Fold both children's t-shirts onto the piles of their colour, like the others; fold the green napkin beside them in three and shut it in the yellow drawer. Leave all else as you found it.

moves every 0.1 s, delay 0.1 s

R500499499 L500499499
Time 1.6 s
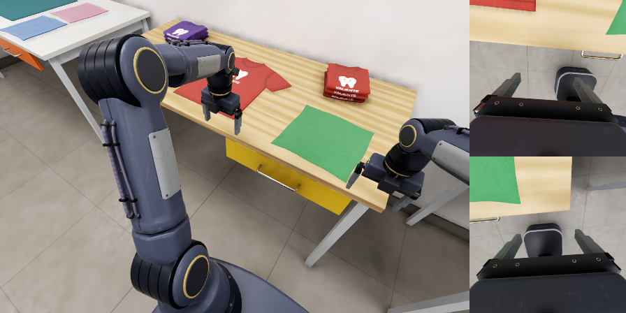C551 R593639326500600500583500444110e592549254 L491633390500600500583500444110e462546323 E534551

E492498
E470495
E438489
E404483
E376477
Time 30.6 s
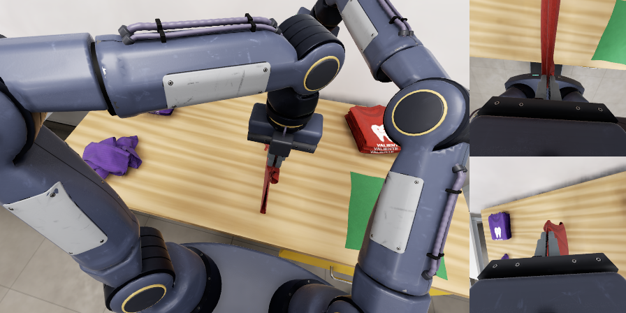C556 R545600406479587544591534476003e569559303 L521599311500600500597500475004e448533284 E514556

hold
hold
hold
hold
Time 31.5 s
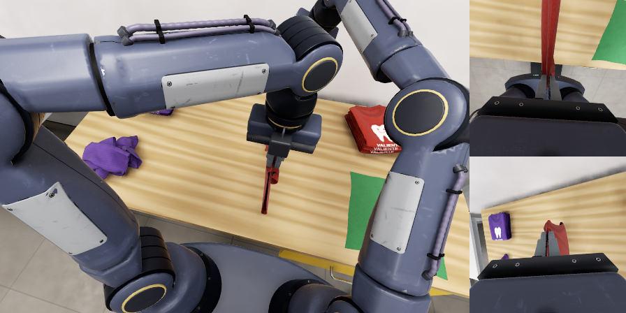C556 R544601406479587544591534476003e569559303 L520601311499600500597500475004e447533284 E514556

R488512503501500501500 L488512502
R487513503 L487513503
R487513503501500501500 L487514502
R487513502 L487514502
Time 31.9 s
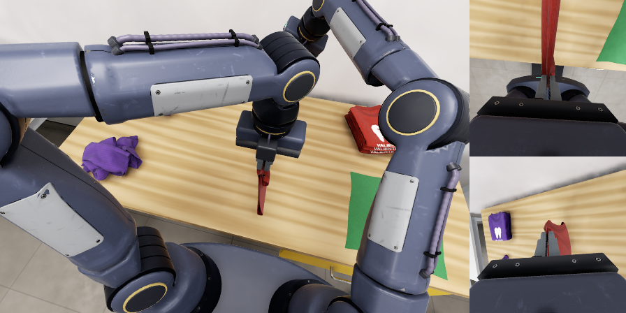C556 R538606408478587545591535476003e567560304 L515607313500600500597500475004e444533283 E514556

R488513502502500500500 L487514502
R487513503 L487514502
R487514503501500501500e498507506 L487514502
R487513503e498508506 L487513502
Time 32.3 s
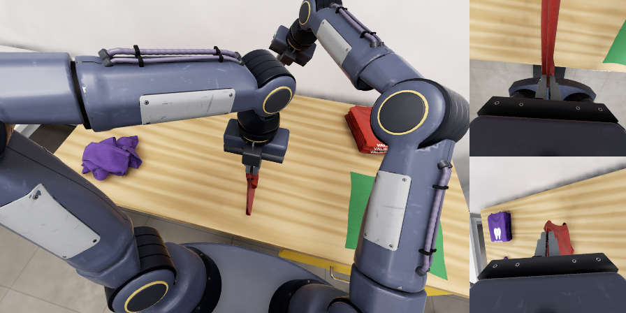C556 R533613409478586546591536477003e566562306 L509613314500600500597500475004e442533282 E514556

R488513503501501501500 L487514502
R487513502 L487514502
R487513502 L487514502
R487513502502500501500 L487513502
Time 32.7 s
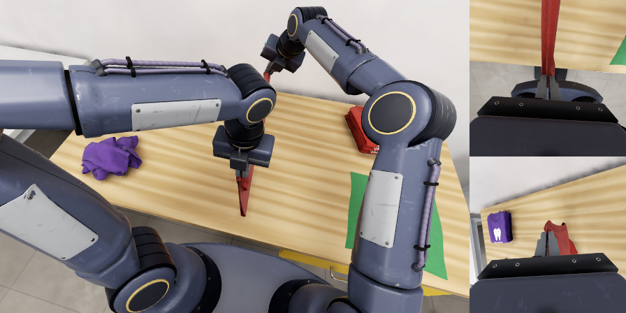C556 R528619411478585547590536476003e563564308 L504619316500600500597500475004e439533281 E514556

R487513503 L487513502
R487513503 L487513502
R487513503 L487513502501501501500
R487513503 L487514502
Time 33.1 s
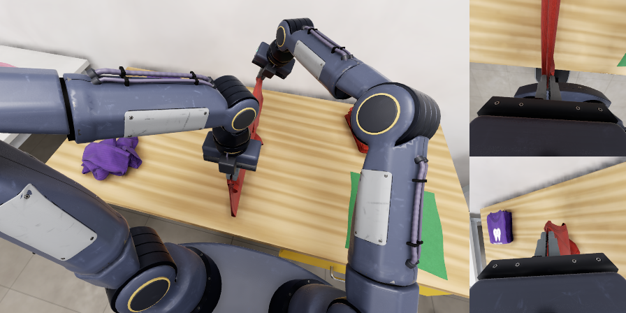C556 R522625413477585548590537477003e560567310 L498625317499600500597501474004e438534280 E514556

R487513502 L486514502501500502500
R487513502 L486513502
R487513502 L487513502500500502500
R487512503 L486513502500500502500
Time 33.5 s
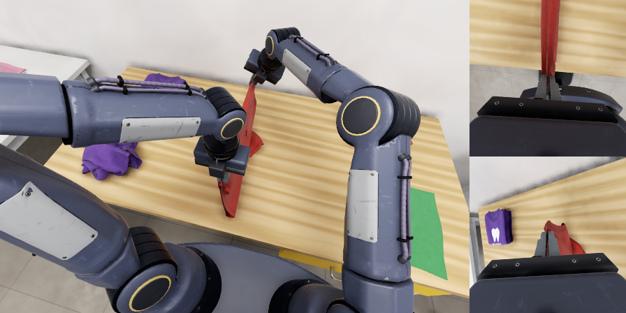C556 R516631414477585548590537477003e557570313 L492631319497600501597503474004e437534280 E514556

R486513503 L486513503501500502500
R487513502 L487513502501500502500
R487512502 L487513502
R487512502 L487513502500500502500
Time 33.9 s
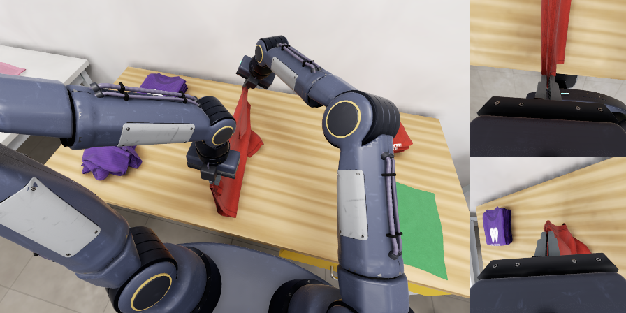C556 R510637416477585548590537477003e552574315 L486637320495600502596506474004e437534281 E514556

R487512502 L487513502
R489512502 L488512502501500502500
R491510502 L489510502
R493507501 L493507501
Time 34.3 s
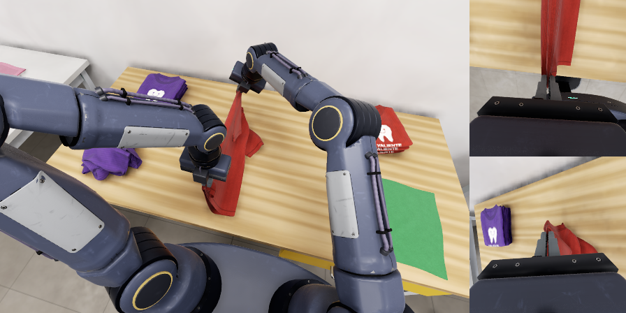C556 R505642417477585548590537477003e548579317 L481643322492600502596508474004e438534283 E514556

R495504500 L495504499500500501500
R497502499 L498502499
hold
hold
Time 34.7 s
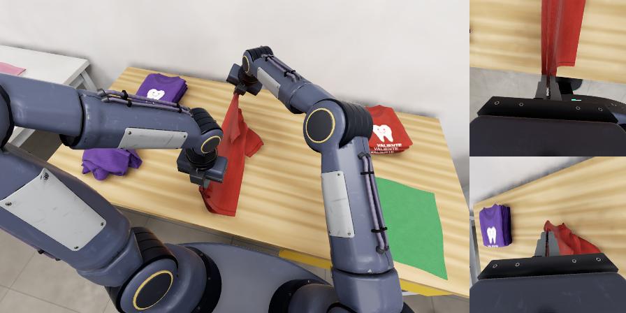C556 R504643417477585548590537477003e547580317 L480644322492600502596509474004e439534283 E514556

hold
hold
hold
R501499499
R502499499 L501499498
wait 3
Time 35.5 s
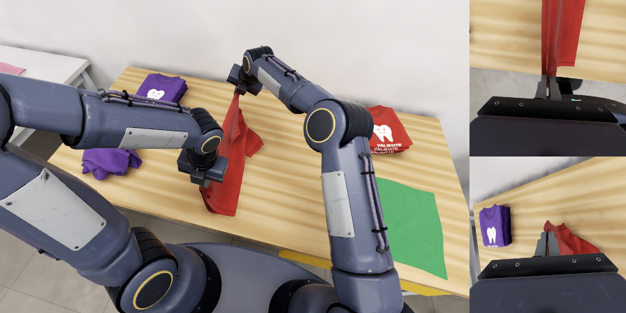C556 R504643417477585548590537477003e547580317 L480644322492600502596509474004e439534283 E514556

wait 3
R503501499 L503502498501500501500
R505504498500500501500 L505505497501500503500
R508507497500500502500 L509508497501500504500
R510508496500500503500 L511509496501500505500
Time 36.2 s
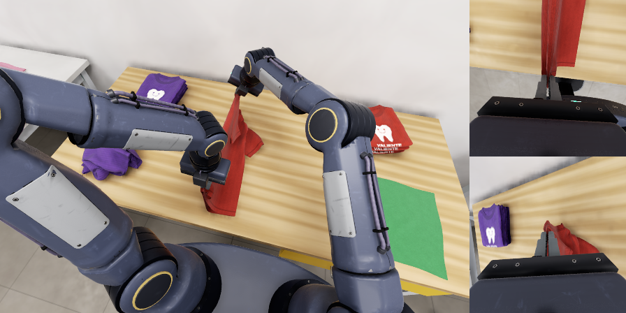C556 R506645417476584548589538477003e549580317 L482646321488599503596512474004e442534286 E514556

R511510496499499503500 L512510496501500505500
R511510496499499502500 L512510496502500506500
R511510497500500502500 L512510496502500506500
R510510496500500502500 L512511495502499505500
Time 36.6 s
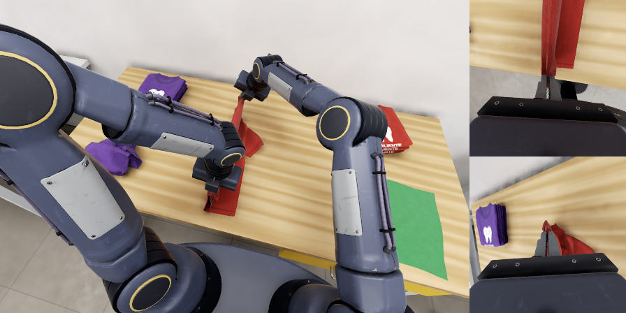C556 R510650416473584547588541477003e554580318 L487651320480598506594521475004e452535293 E514556

R511510496499499503500 L512511495501499505500
R510510496499499503500 L511511496501500505500
R511510497 L511511496501500505500
R509509496500500502500 L511511496502500505500
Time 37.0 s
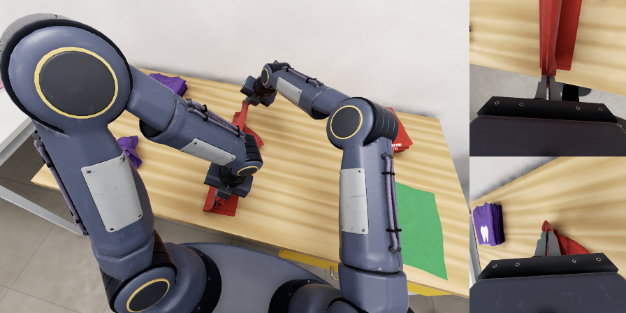C556 R514655414470584546587544477003e559581318 L491656319473596507593528476004e464537297 E514556

R510509496499500503500 L511510496502500506500
R510510496499499503500 L512510496501500506490
R511511496 L512510496501500505500
R511510496500499503500 L511510496501500505500
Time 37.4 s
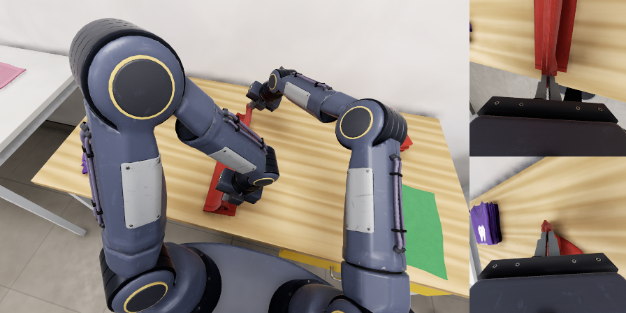C556 R519659413467583545586546478003e564583318 L496660318465593509590537476004e476540300 E514556

R511509496 L511510495501500504500
R511509496499500503500 L512510496501500504500
R510510496499499503500 L512510496501500504500
R512510496500499503500 L511510496501500504500
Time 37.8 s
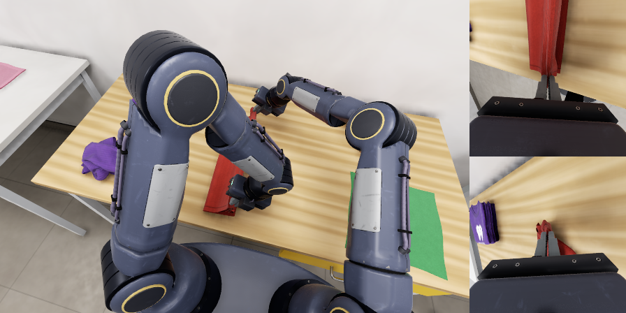C556 R523664412463582543584550478003e570585318 L501665316459590511588543477004e487544302 E514556

R512510496500499504500 L512511496502500504500
R511509496499499504500 L511510496502500504500
R511510496499499503500 L512510496501500504500
R511509496500499503500 L512510496501500504500
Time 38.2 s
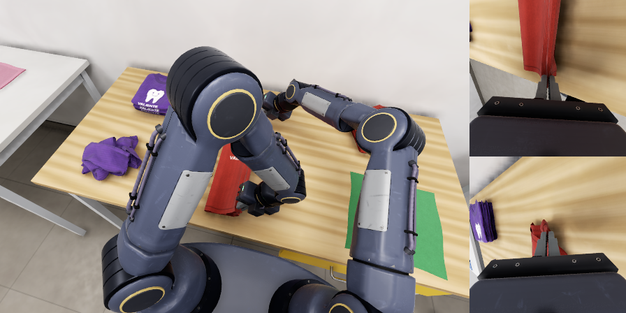C556 R528668411458580542582554478003e577589318 L506670315453588512585548478004e497549301 E514556

R511509496500499503500 L512510496501500505500
R511509496499500503500 L511509496501500504500
R512510496499500503500 L512509496501500504500
R512509496499499502500 L512509495501500503500
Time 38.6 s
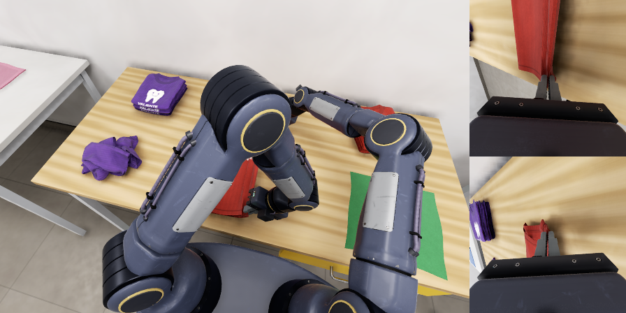C556 R533673409454579541579557479003e583593317 L512674314448584514581554479004e506555301 E514556

R513509495 L512509495501500502500
R513508495499499500500 L512509496501500502500
R511507495499499501500 L511508496
R510507496499499501500 L510506496500500501500
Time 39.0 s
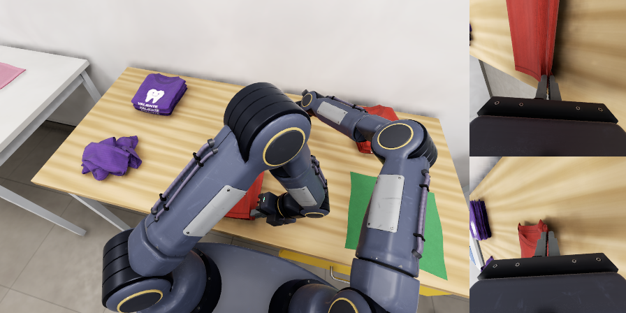C556 R539676407453579539579558479003e587596316 L517678312445582515580557479004e512561300 E514556

R508505497 L508504497
R505503498 L505503498
hold
hold
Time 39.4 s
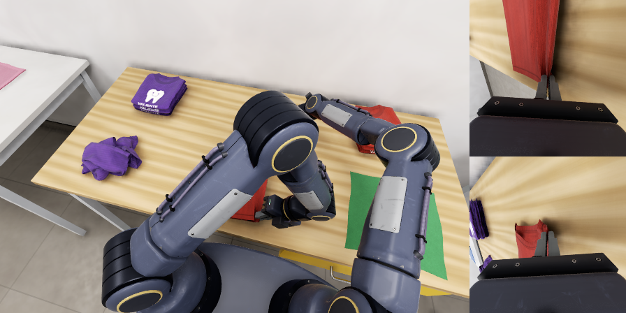C556 R541678407452579538579558479003e588597316 L520679311445582515579557479004e514563299 E514556

L499500499500500501500
hold
hold
hold
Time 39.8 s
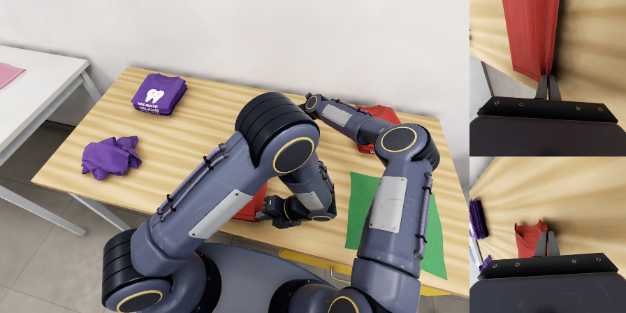C556 R541678407452579538579558479003e588597316 L520680311444582514579558479004e515563299 E514556

hold
hold
R498499500 L497499500
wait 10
R501499499 L500500499
R503500498500499501500 L502500499
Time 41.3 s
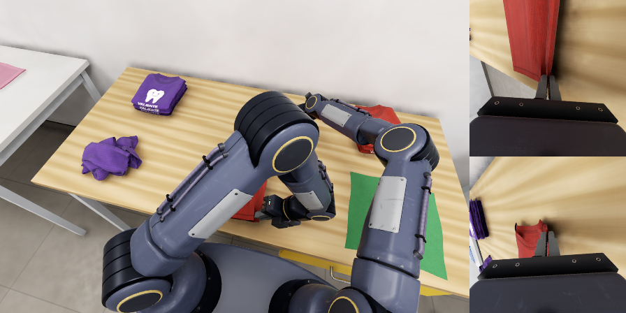C556 R541678407452579538579558479003e588597316 L519679311444582514579558479004e514563299 E514556

R506500497 L504500498501500501500
R507500497500499502500 L506500497
R508500497 L506501497500500501500
R508500497499500502500 L506501498500500501500
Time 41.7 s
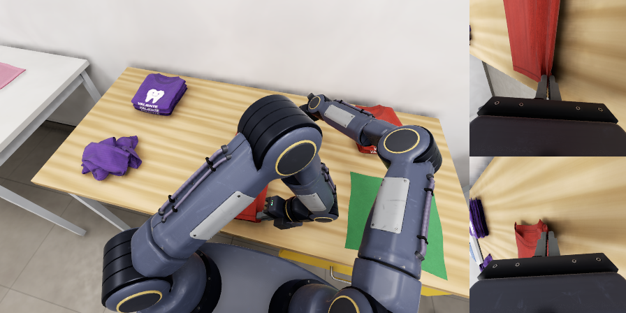C556 R544679406450578537578559480003e591599315 L521680311443581515578559480004e516564299 E514556

R506500497 L505500498
R505500498500500502500 L504500498500500501500
R504500498e508508497 L503500498
Re505507499
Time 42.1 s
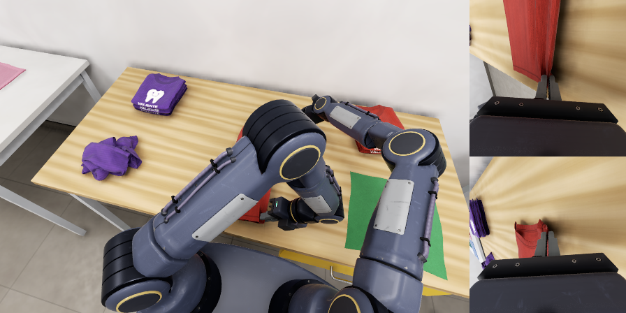C556 R547679405448577537576561480003e594601314 L524680310442580515577560480004e518566298 E514556

R501500499500499500500
R500499499 L499500499
hold
hold
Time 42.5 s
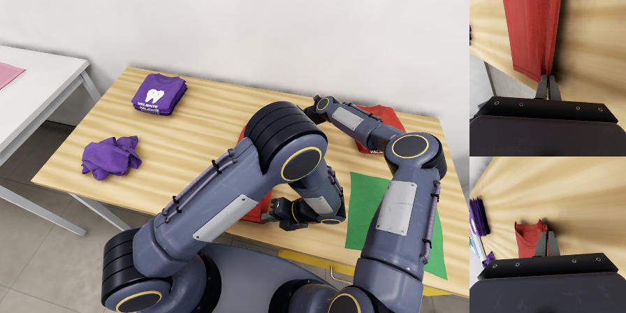C556 R548679405448577536576561480003e595602314 L524680310442580515577560480004e518566298 E514556

hold
R498499499500500500519 L499499500501500500518
hold
hold
hold
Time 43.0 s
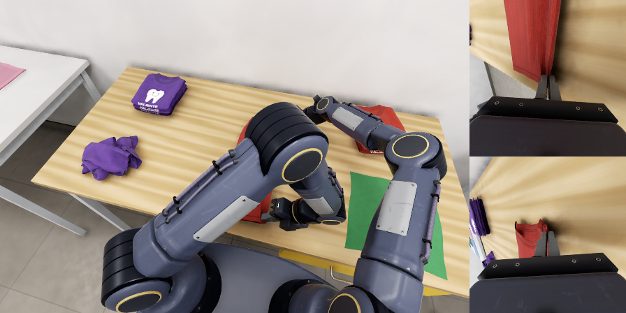C556 R548679405448577536576561480012e594601314 L524680310442580516577560480010e518566298 E514556

hold
hold
hold
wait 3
R502492498 L501492499
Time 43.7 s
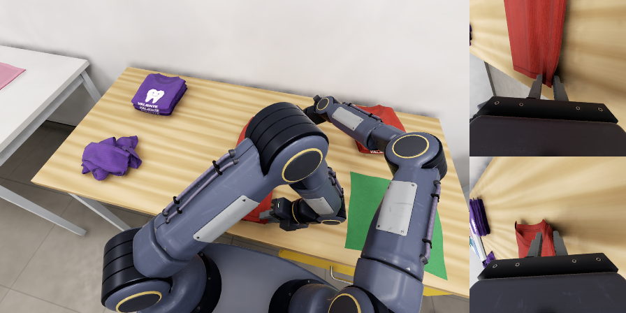C556 R548679405448577536576561480022e594602314 L524680310442580516577560480022e518566298 E514556

R505483496 L503484498
R507475492500499499500 L504476499499502499500
R508473490500497498500 L502474503499504498500
R507478487501494495500 L498478509499507495500
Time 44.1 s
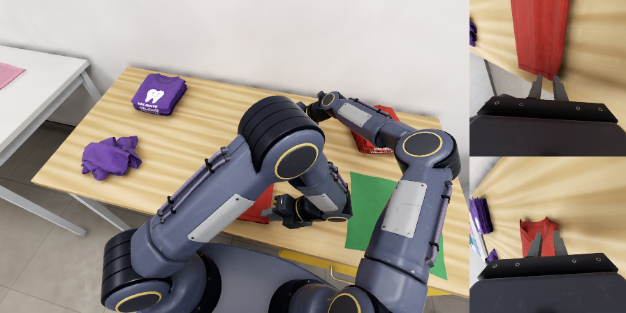C556 R551669402448578535578560482022e597594311 L526670311444581517578558476022e513560297 E514556

R505485485501491492500 L494484515498510493500
R505489484501489490500 L490488518497512492500e471481511
R505490485501488490500 L490489519497513491500e469482512
R504489484501488490500 L490489518497513491500
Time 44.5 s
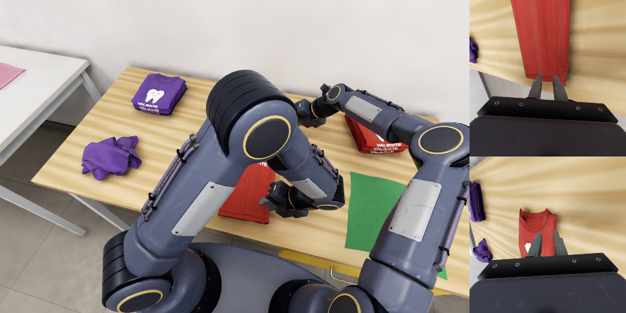C556 R553665396453583529586550495022e597587308 L523666318456587521579549462022e502552300 E514556

R505488484501488491500 L490489518497513491500
R505490484501489491500 L491489518498513492500
R505490485501489491500 L491488518498513492500
R505489485500488490500 L491489517497513491500
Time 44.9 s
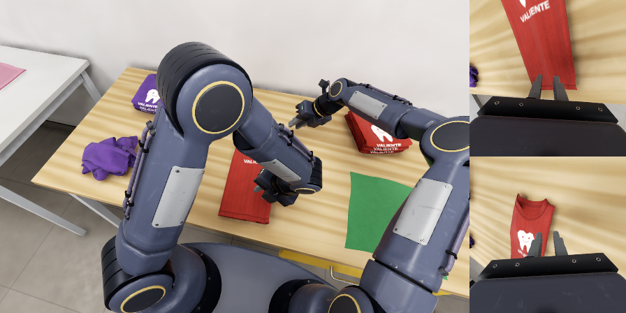C556 R556661390461589524592538511022e597580305 L519661326472593525575537446022e488545303 E514556

R505489485501488490500 L490489518497513491500
R502491484501488492500 L490490518497513492500
R501493484502488493500 L491493517497513493500
R498497485502487495500 L490497518497514495500
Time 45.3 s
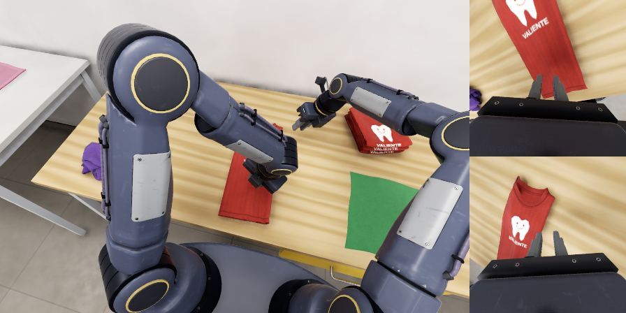C556 R558657383468593519593526528022e596574302 L516658334488596524567525430022e473542305 E514556

R495499486502486496500 L490499518498515496500
R493500486502485497500 L489500518498515496500
R493500485503485497500 L489501518497515497500
R493501485503485498500 L489501517497515497500
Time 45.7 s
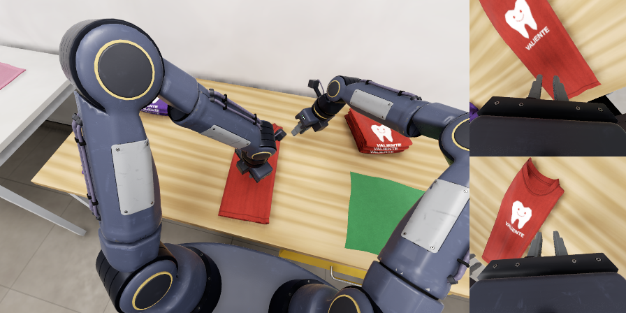C556 R555658378470594516586520548022e597572300 L511658342499598521551519416022e463543309 E514556

R493501485503485498500 L489501518497515496500
R493500486503485497500 L489501518497515496500
R494500486503486497500 L489501517497515496500
R494501485502486497500 L489500516497515497500
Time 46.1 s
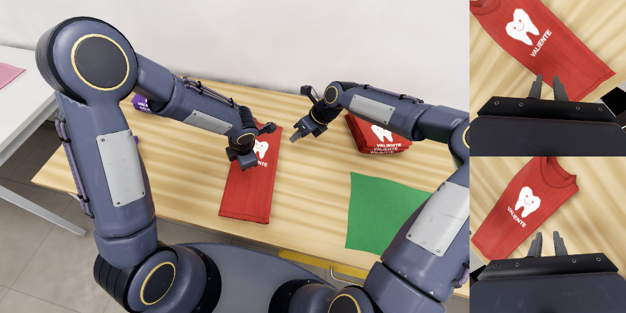C556 R553658372470594513574514566022e599571298 L507659350508598516532512406022e453546314 E514556

R493501485502485497500 L489500517497515497500
R493500485503485497500 L489501517497515496500
R494500486503485498500 L489501517497515496500
R494501485503485498500 L489500517498516496500
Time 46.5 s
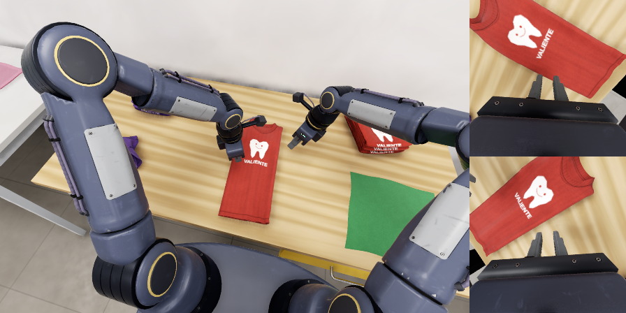C556 R550659366471595510558508581022e599570296 L502659357516598508511507401022e443551319 E514556

R494501485502486497500 L490501516498515497500
R494500486502486497500 L489501516497515497500
R493500486503485497500e503501498 L489501516497515496500
R494501487503487498500 L490500515497514496500
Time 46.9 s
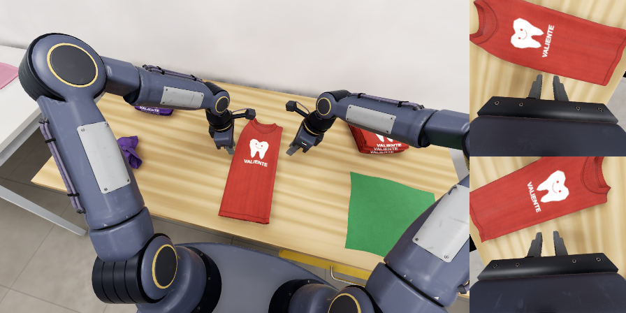C556 R547659360473596508539503592022e600569295 L498659365522597500489502401022e435558324 E514556

R496500488502489498500 L492500512498512498500
R497500491501491498500 L493500509499509498500
R497500494501494499500 L495500506499506499500
R498500496
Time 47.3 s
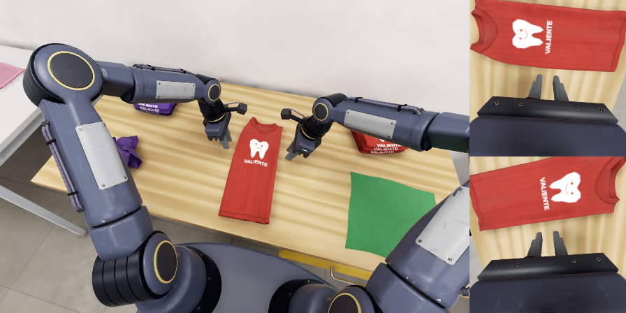C556 R546660357475597507526500597022e601568294 L495660369525597494475500403022e431562326 E514556

L500499500500501500500
R501499499500500500500
hold
hold
hold
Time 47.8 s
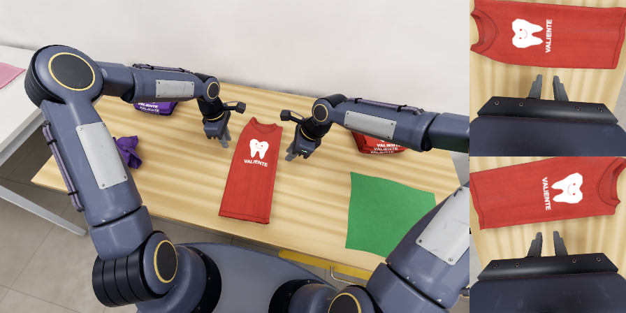C556 R546660356475597507526500597022e601568294 L495660370525597494474500403022e431563327 E514556

L501499499
R501500499
hold
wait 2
R496503499500499500535 L503503498500500500536
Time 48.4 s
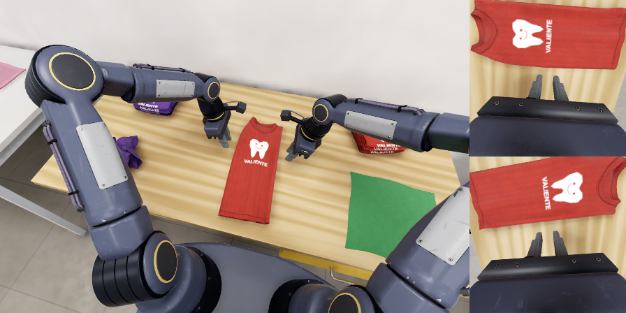C556 R546660356475597507526500597022e601568294 L495660370525597494474500403022e431563327 E514556

R491507500500499499500 L506508496500499500500
R486512501500499499500 L509513494500498501500
R483516501500499498500 L510516494501498501500
R482518501500498498500 L511518494501498502500
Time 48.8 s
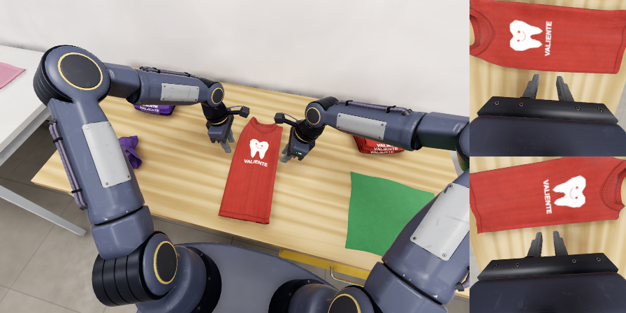C556 R541665357476597506524500597035e597570299 L498665368524597494476500403050e434564329 E514556

R481519502500498498500 L511519493
R485520501 L510520494500499501500
R487521501500499499500 L509521494
R490519501 L507520496
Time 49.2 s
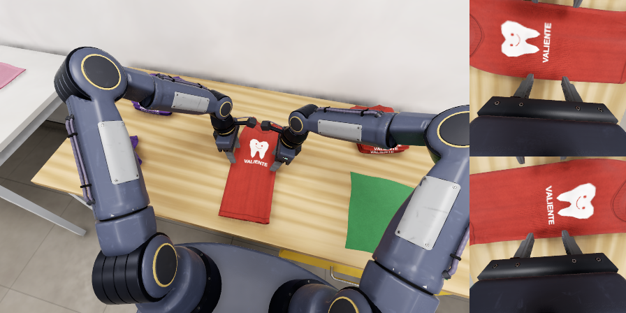C556 R534674358478597505522500598057e592575305 L503674366522597494478500403058e439568333 E514556

R492518501 L506518496
R495514500 L504514497
R498510499 L503509498
R499504499 L502504499
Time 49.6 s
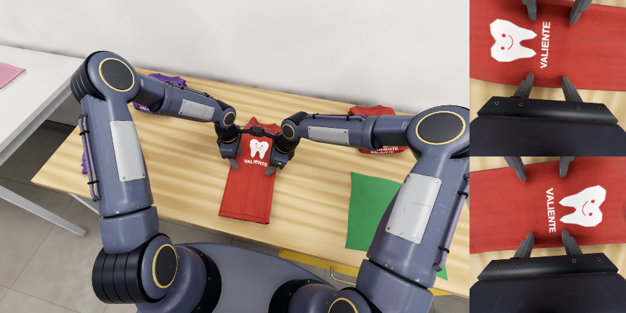C556 R532680358478597505522500598057e589578309 L505680365522597495478500403058e442571336 E514556

hold
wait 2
R500500499 L500500499
R499502500 L501502499
R499503500 L501503499
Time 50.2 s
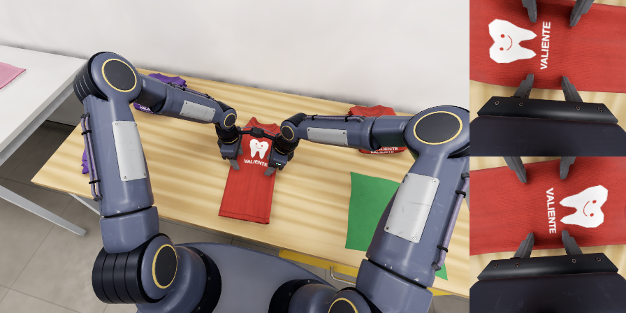C556 R531681358478597505522500598057e589579309 L505681365522597495478500403058e443571336 E514556

R500502499 L501502499
R500502499 L500502499
R499503499 L501502499
R499503499 L501503499
